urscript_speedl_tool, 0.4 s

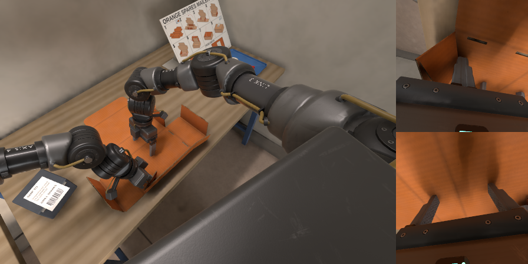R -223 669 405, -17 97 -19, 74 0 -68, 98. L -178 658 263, 28 95 16, -73 10 67, 0. Base. Camera 685, 0 82 58, 100 0 0

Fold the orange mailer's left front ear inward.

speedl(in_tool([0.000, 0.000, 0.000, 0.00, 0.00, 0.00]), a=5) # right
rq_move(25) # right
speedl(in_tool([-0.019, -0.007, -0.009, 0.00, 0.00, 0.00]), a=5) # left
rq_move(255) # left
set_base([0.000, 0.000, 0.000])
